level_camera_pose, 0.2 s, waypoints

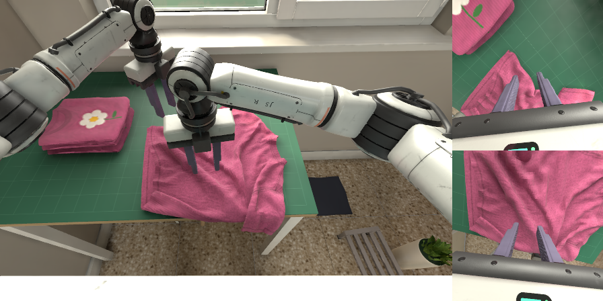R -50 448 268, 0 100 0, 99 0 17, 43. L -181 444 470, 1 100 0, 50 0 86, 43. Base. Head 0 55. Camera 1295, 0 82 57, 100 0 0
R487612317500600500599500517043 L455611368501600500550500586043 B500500500 E500500

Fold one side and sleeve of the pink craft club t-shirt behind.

R488612317500600500599500517043 L455611368500600500549500587043 B500500392
